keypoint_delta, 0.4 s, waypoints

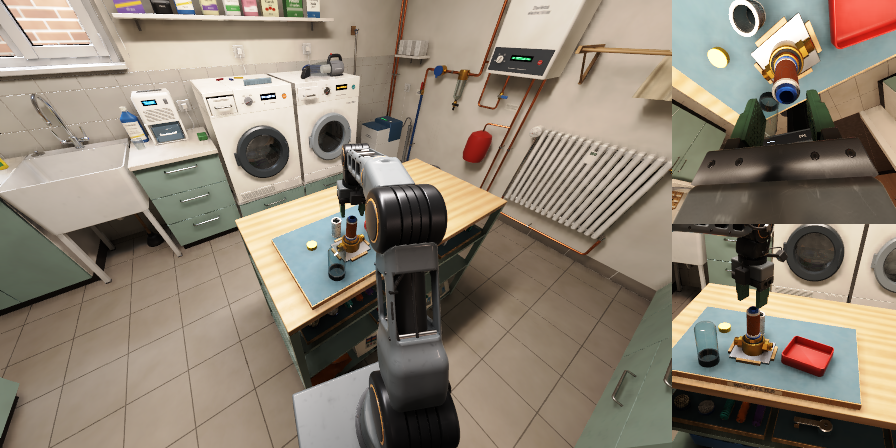R 52 453 590, -1 100 0, 99 1 15, 52. Camera 656, 0 66 76, 100 0 0

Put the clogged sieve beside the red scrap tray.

R502555501502500499502499499
